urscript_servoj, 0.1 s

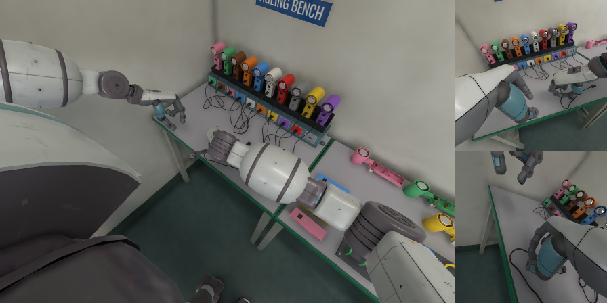R joints 59 3 -90 94 14 -65 59, 489 349 44, 7 7 -100, 77 63 10, 0, tips 25 47 133, 30 63 135, 9 56 78. L joints 67 100 -91 116 107 -17 -5, 444 492 173, -2 -35 -94, -99 11 -3, 11, tips 21 -36 153, 23 -81 155, 8 -54 93. Torso joints 554. Base. Camera 107 39 743, 48 31 -82, 54 -84 0
servoj([1.0305, 0.0468, -1.5689, 1.6353, 0.2400, -1.1368, 1.0305]) # right
rq_move(255) # right
set_thumb([0.025, 0.047, 0.133]) # right
set_index([0.030, 0.063, 0.135]) # right
set_middle([0.009, 0.056, 0.078]) # right
servoj([1.1727, 1.7483, -1.5885, 2.0256, 1.8734, -0.2984, -0.0801]) # left
rq_move(230) # left
set_thumb([0.021, -0.036, 0.153]) # left
set_index([0.023, -0.081, 0.155]) # left
set_middle([0.008, -0.054, 0.093]) # left
set_torso([0.554])
set_base([0.000, 0.000, 0.0000])

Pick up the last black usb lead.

servoj([1.0335, 0.0909, -1.5145, 1.7192, 0.2429, -1.1791, 1.0853]) # right
rq_move(254) # right
set_thumb([0.026, 0.057, 0.128]) # right
set_index([0.030, 0.054, 0.129]) # right
servoj([1.1708, 1.7473, -1.5880, 2.0258, 1.8683, -0.2982, -0.0754]) # left
rq_move(229) # left
set_base([0.000, 0.000, 0.0001])
